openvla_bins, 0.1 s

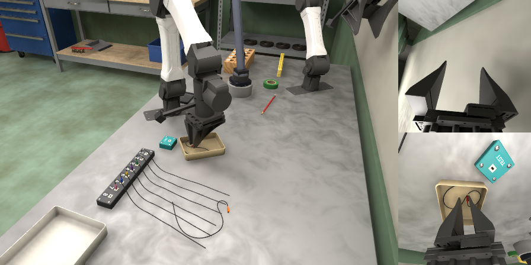R -18 31 886, 4 81 59, -53 -48 70, 18. L 497 -298 895, 11 91 -40, 95 2 31, 75. Camera 542, 1 -83 -56

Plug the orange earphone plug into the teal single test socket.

130 121 119 124 129 127 61 128 128 128 128 128 128 255
